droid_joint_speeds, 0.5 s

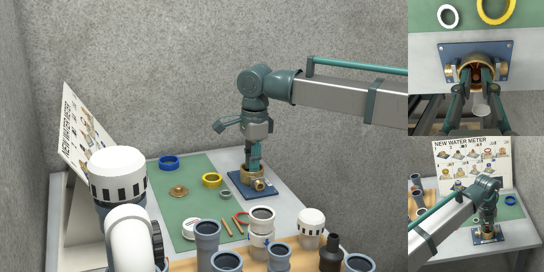R joints 49 90 130 143 0 -90 -49, 535 -551 56, 0 -1 -100, 1 -100 1, 16. Torso joints 592. Camera 924 369 594, -25 -87 -42, -96 28 -1

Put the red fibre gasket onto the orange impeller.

[-0.02, 0.06, -0.005, -0.005, 0.02, -0.05, 0.02, 0.83, 0.000]
